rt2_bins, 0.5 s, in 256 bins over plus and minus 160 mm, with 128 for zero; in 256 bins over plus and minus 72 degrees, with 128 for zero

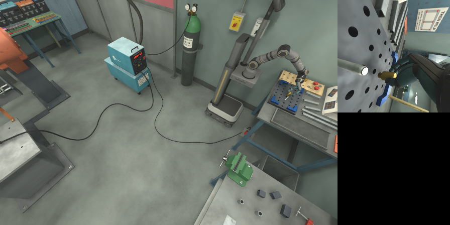R 494 -95 256, -40 -57 -71, 82 -58 0, 17, tips 12 24 105, 17 53 105, 3 55 105. Base. Camera 150 -1578 1325, -36 43 -83, 78 62 -2

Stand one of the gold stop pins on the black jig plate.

0 128 129 127 134 123 128 249 128 128 128 128 128 128 128 128 128 128 128 128
